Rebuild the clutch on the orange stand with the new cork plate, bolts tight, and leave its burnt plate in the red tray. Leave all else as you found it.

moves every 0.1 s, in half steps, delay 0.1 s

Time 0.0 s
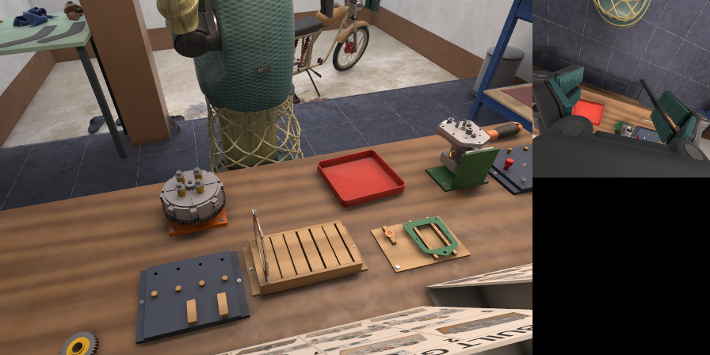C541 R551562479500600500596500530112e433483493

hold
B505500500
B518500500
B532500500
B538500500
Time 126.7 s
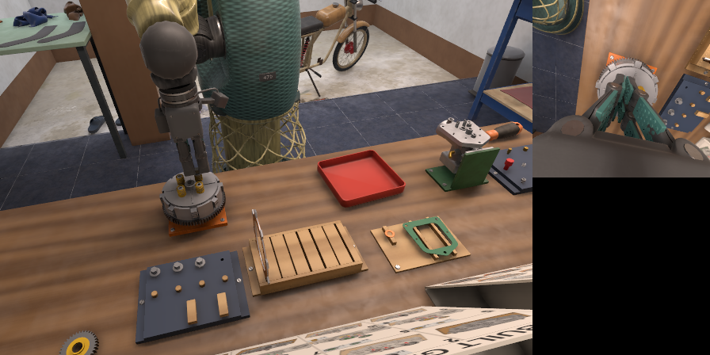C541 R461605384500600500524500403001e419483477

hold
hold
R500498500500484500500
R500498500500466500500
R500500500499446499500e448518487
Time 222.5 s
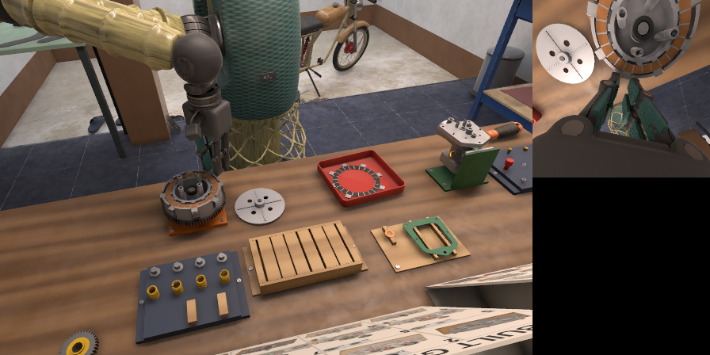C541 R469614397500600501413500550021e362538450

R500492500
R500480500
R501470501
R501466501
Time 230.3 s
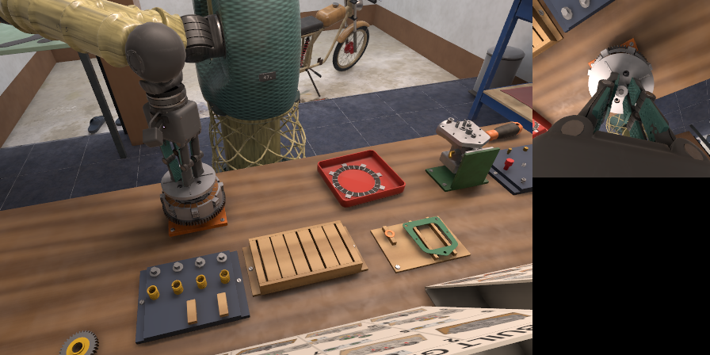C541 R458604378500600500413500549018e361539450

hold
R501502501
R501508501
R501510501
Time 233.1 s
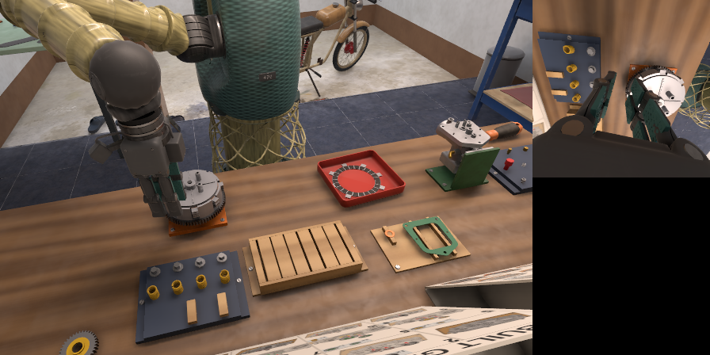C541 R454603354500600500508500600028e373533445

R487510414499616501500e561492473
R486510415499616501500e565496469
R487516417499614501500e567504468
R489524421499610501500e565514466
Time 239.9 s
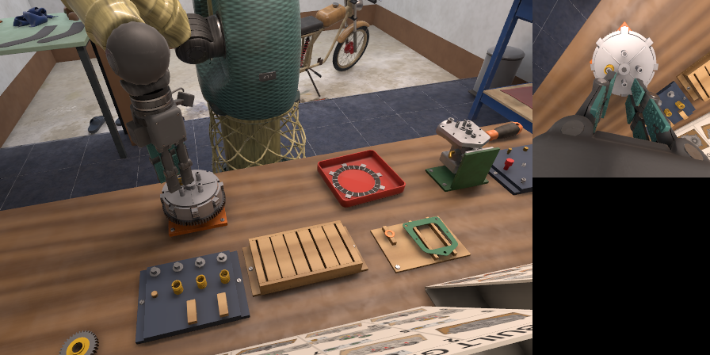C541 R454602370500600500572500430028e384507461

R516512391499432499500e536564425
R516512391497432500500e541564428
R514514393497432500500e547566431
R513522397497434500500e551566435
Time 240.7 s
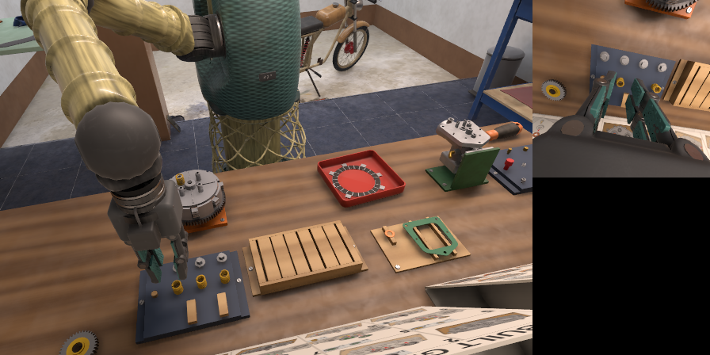C541 R459612328500600501599500514028e401534432

R501510501497500500500
hold
hold
R500508500500500500492
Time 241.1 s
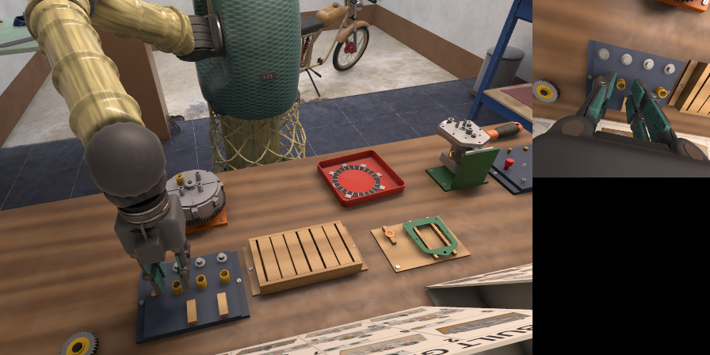C541 R459616328500600500599500515028e401536431

R501516501
R503520500
R501520501
R501514501
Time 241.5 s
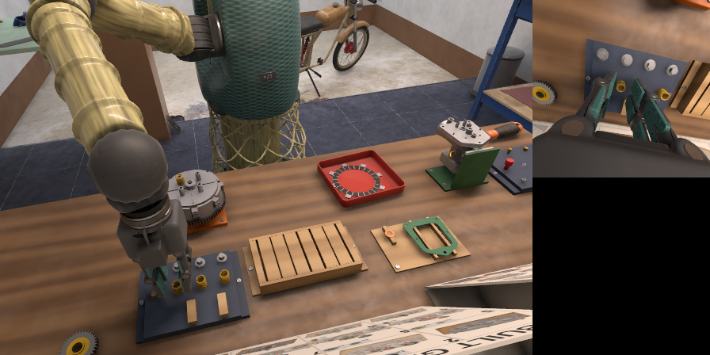C541 R459619328500600500599500515028e401536431

R500506500
hold
hold
R501498501500500500488
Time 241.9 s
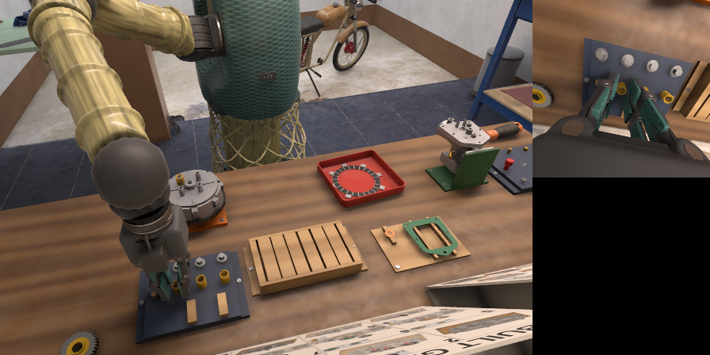C541 R459621328500600500599500515020e401537430

hold
hold
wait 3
R501466501
R501434501e499480513
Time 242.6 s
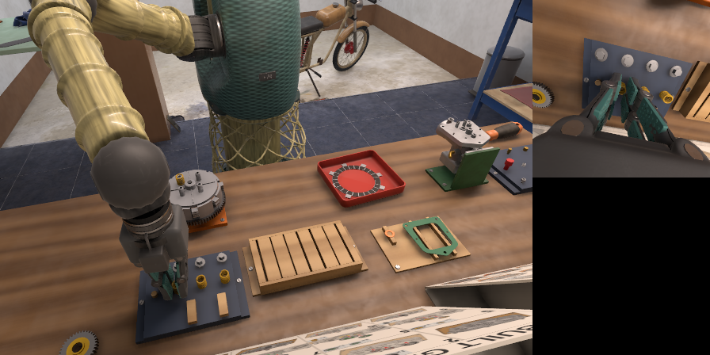C541 R459621328500600500599500515012e401537430

R500416506e497476514
R500426514500502500500e496472518
R506446542500504500500e477460531
R510464578500508500500e459452544
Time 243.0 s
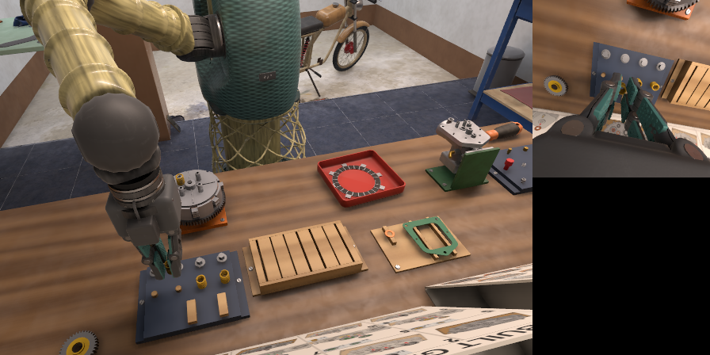C541 R459606329500600500599500515012e400532434

R510474598500510500500e449450551
R510482600500510500500e450458549
R510486598503510500500e456462549
R510488598503512500500e460464548
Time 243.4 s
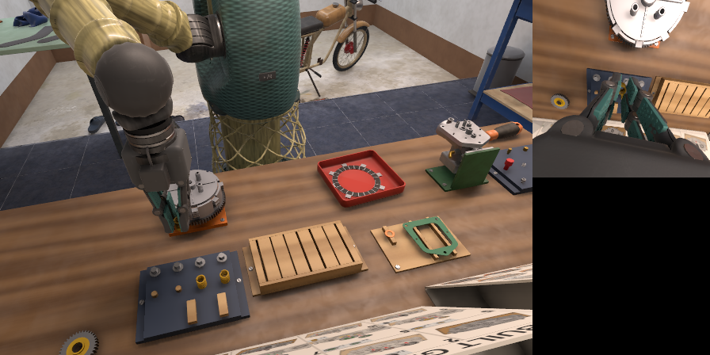C541 R461600348500600498600500508012e390521444

R511486596503512500500e465466547
R511488593503510500500e467470544
R507498572503508500500e473482532
R504508547
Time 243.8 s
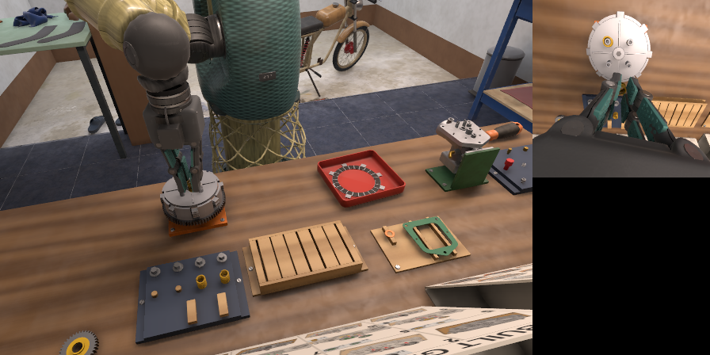C541 R463598369500600499600500500012e382514455

R503510523
R503506508
R501502501
hold
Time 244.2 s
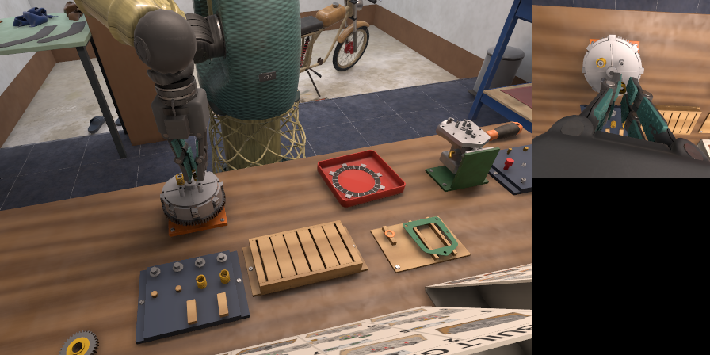C541 R463599375500600500600500498012e380512457

hold
hold
R501508501
R503518500
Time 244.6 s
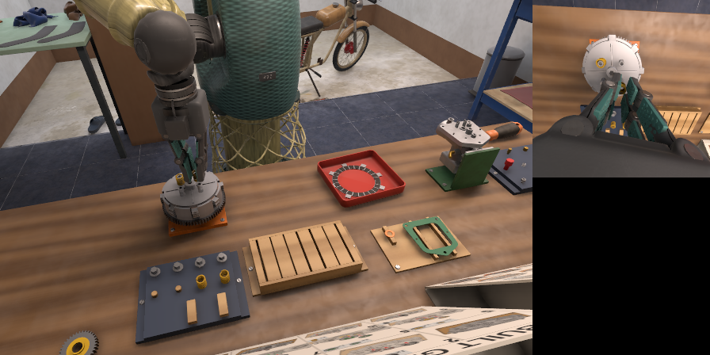C541 R463599375500600500600500498012e380513457

R501524499
R501524499
R501522501
R501520501
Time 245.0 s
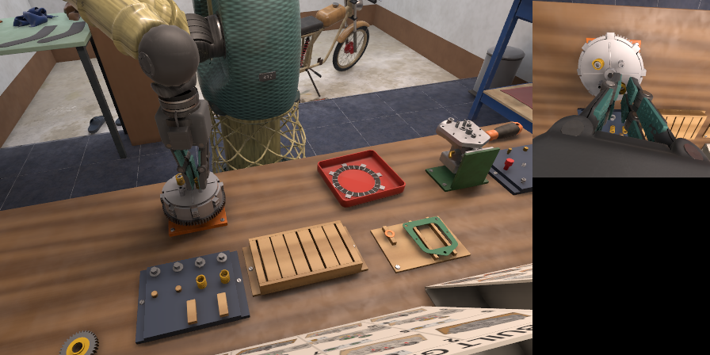C541 R464605375500600500600500498012e381513456

R501514501
hold
hold
hold
R500500500500500500510
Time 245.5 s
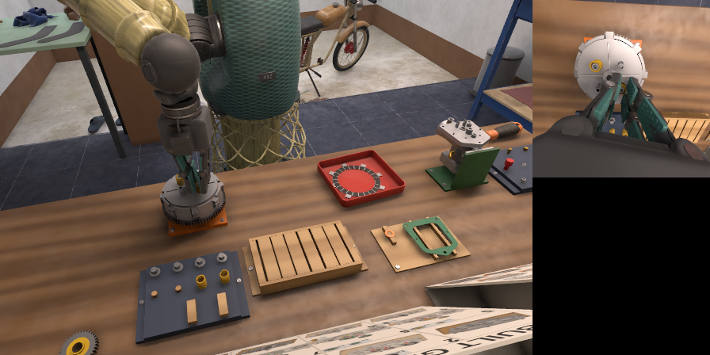C541 R464607375500600500600500498012e381514455

R500500500500502500507
Re496506499
hold
R500494500
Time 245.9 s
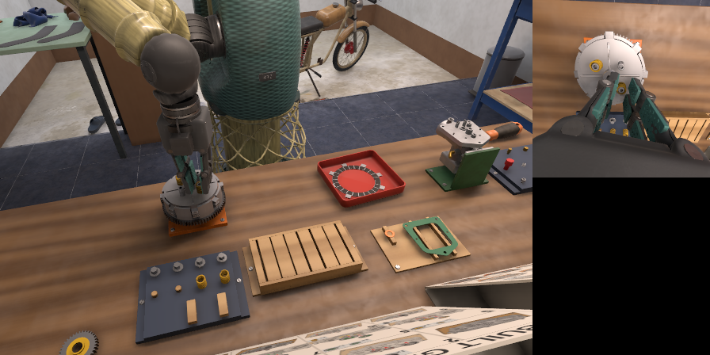C541 R464607375500600500600500497019e380514455

R500482500
R503476486500494500500
R506478458500484500500
R509490424500474500509e530526459
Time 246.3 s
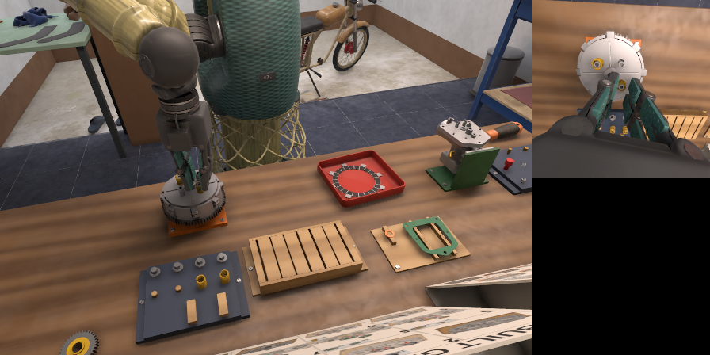C541 R464604374500600500600500499019e381514455

R513504400500466500500e543540444
R513514391500464500500e552548436
R514516387497462500500e558552436
R513520388497462500500e561554439
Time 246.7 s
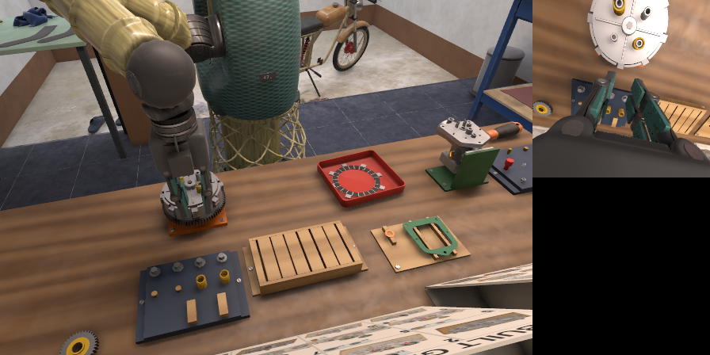C541 R466604354500600501598500522028e390522444

R512526393497464500500e565558441
R510538417497472500500e551552452
R507554459497486500500e523540472
R501546490
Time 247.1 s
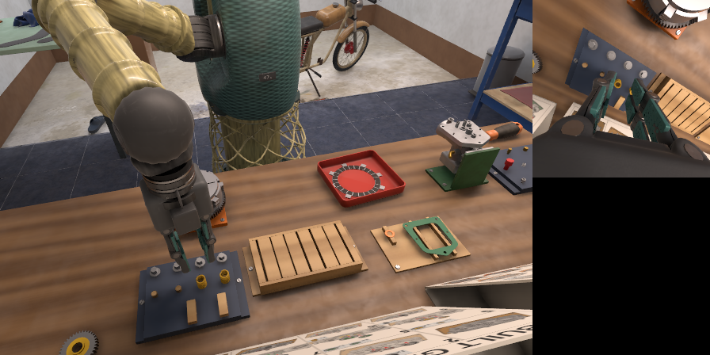C541 R468610332500600501589499546028e403534432

R500522500
hold
R501498501
hold
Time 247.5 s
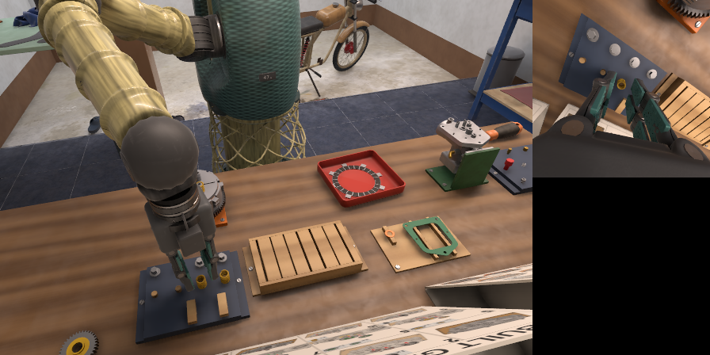C541 R469616330500600500588500547028e403537430

R500506500500500500492
R500514500
R500520500
R500522500
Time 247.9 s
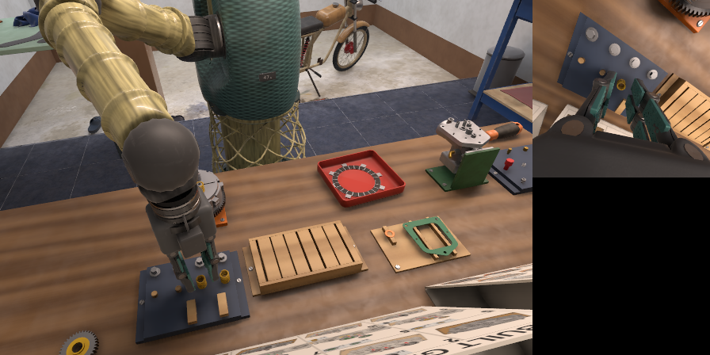C541 R469618330500600500588500547028e403538430

R501516501
R501510501
hold
hold
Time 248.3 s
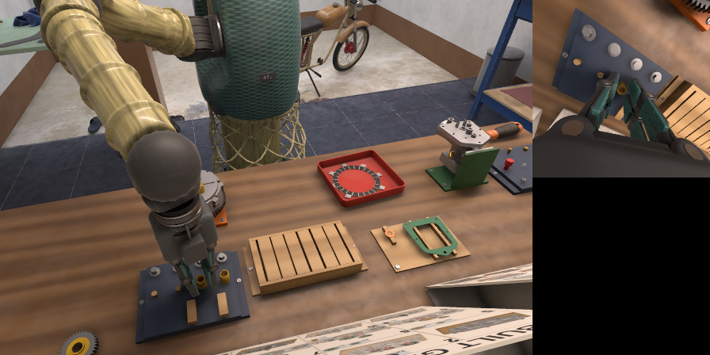C541 R469621330500600500588500547020e403539429

R501500501500500500488
hold
hold
hold
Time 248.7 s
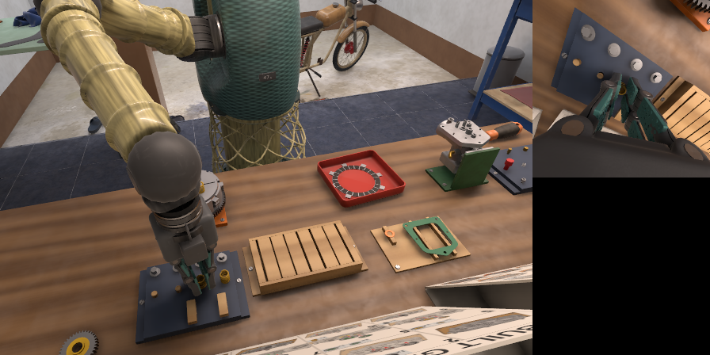C541 R469621330500600500588500547012e403539429

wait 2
R500466500
R501432501
R499412510e494470517
R494416523500498500500e483468523
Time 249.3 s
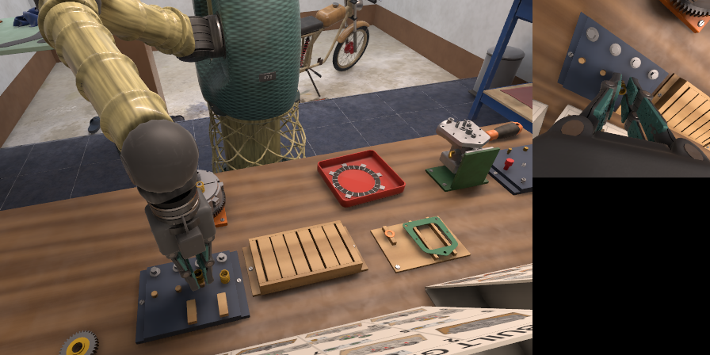C541 R468615330500600500588500547012e404536430

R481442555500496500500e453460538
R470466589500496500500e422458552
R464478609500494500500e409462559
R464482612503494500500e414470561
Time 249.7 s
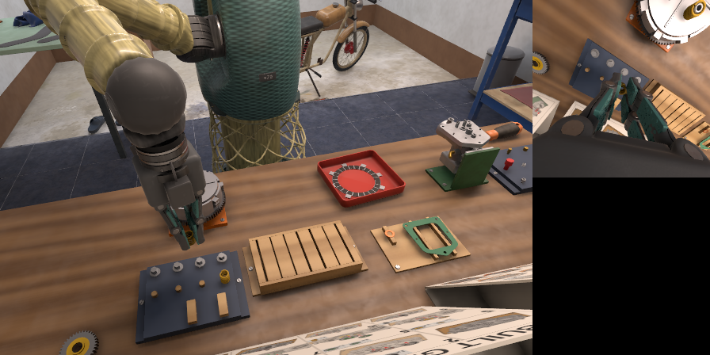C541 R465602342500600499587500549012e393528439

R466486607503494500500e419478558
R469488602503494500500e423484556
R474494582e442492544
R483504557e460500528
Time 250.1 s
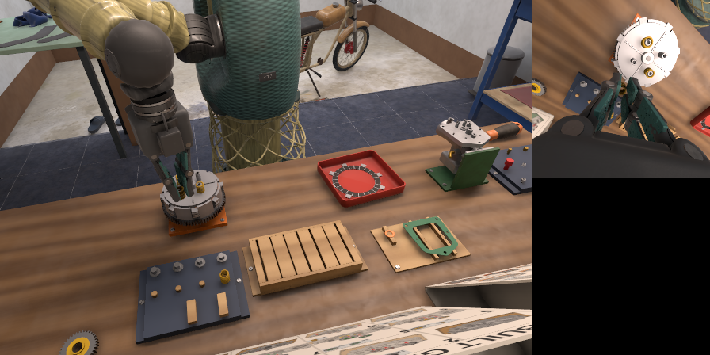C541 R457598365501600498585500553012e375522452

R493510530504498501500
R499508510
hold
hold
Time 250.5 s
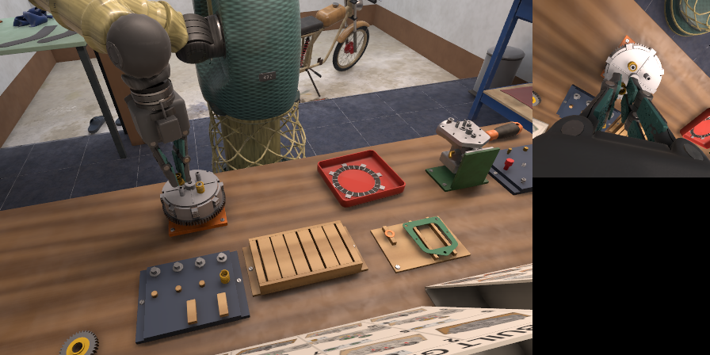C541 R454599372500600500584500554012e369522456

hold
R500508500
R500518500
R500524500
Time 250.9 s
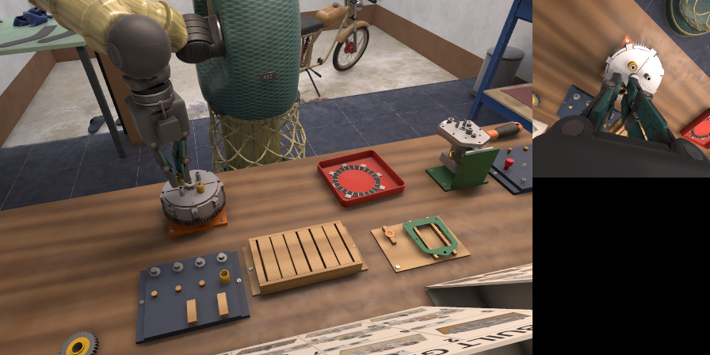C541 R454600372500600500584500554012e370522456

R501524501
R501524501
R503522500
R501512499
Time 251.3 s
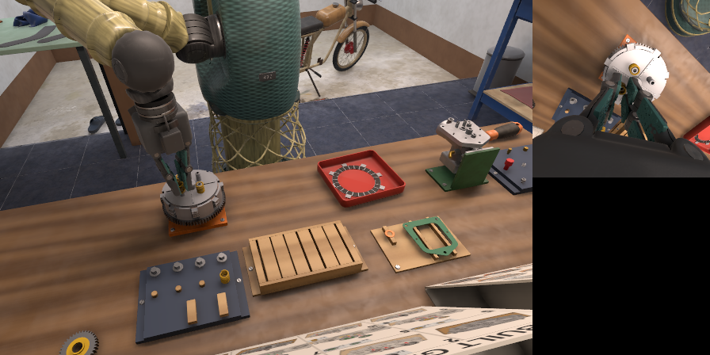C541 R454606372500600500584500554012e370523455

R500502500
hold
hold
R501498501499500501510
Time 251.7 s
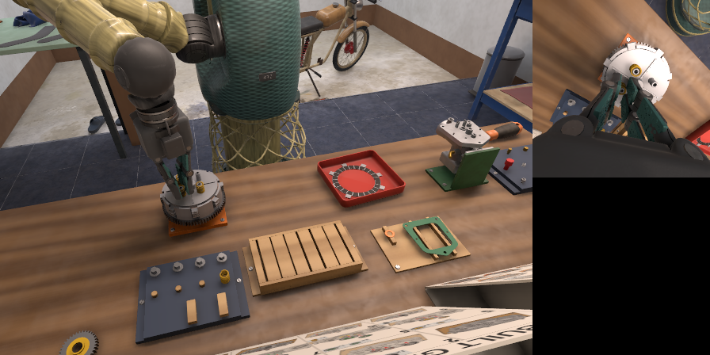C541 R454607372500600500584500554012e370524454

R501498501499500501507
hold
hold
R500498500
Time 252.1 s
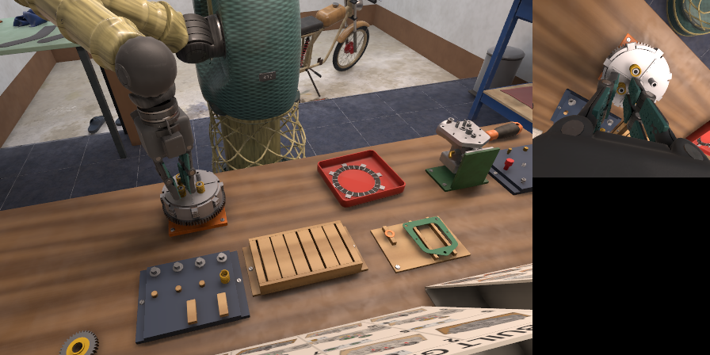C541 R455607372500600500584501554019e370523454

R500488500e494504500
R504478496
R517478475500502500500
R534482446500504500509
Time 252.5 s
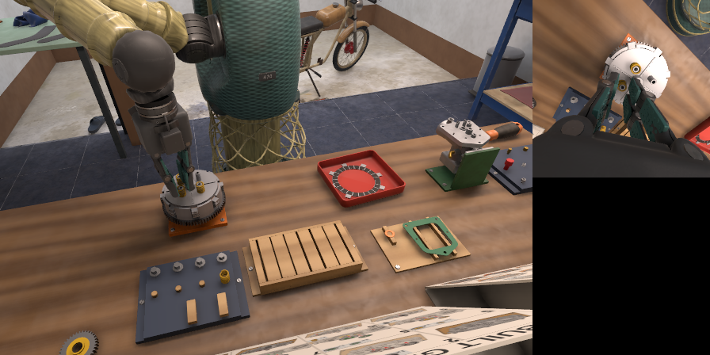C541 R455604371500600500584500554019e370524454

R550498422500504500500e572506451
R557510407500504500500e586518439
R560516401500506500500e595524437
R562516398499506499500e599530438
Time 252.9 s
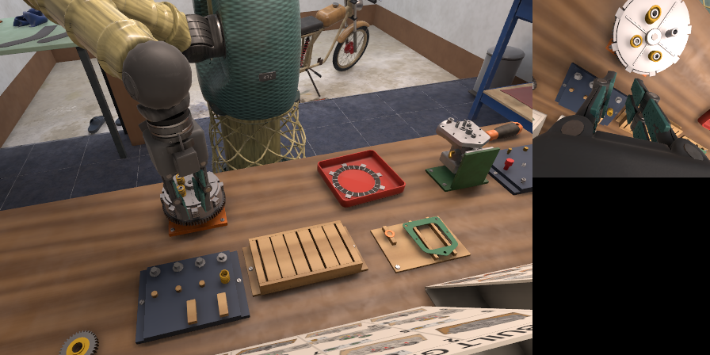C541 R465604354500600501586500551028e385524445

R561520403497504500500e598536442
R554530412497504500500e592542448
R534546444e555538465
R514556477497502500500
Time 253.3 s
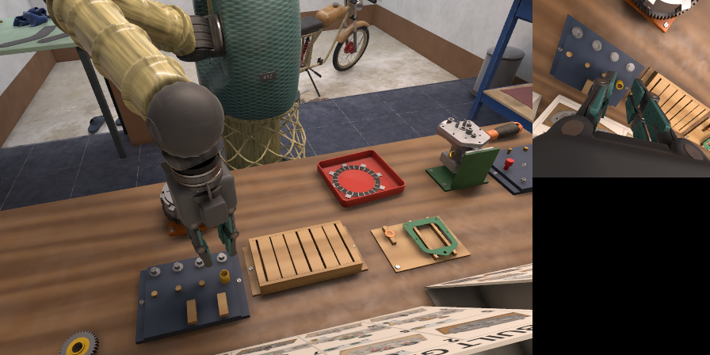C541 R478610334500600501588500548028e406532432

R501536496
R500512500
hold
hold
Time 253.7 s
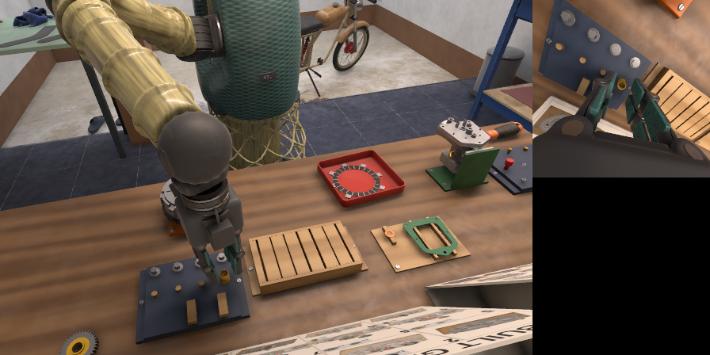C541 R478616333500600500588500548028e409536429

R501508501499500499492
R501518501
R501522501
R501520501
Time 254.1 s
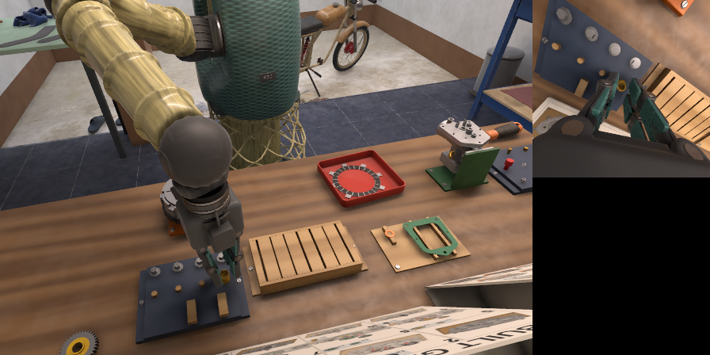C541 R478619333500600499588500548020e409537429

R501514501
R500508500
hold
hold
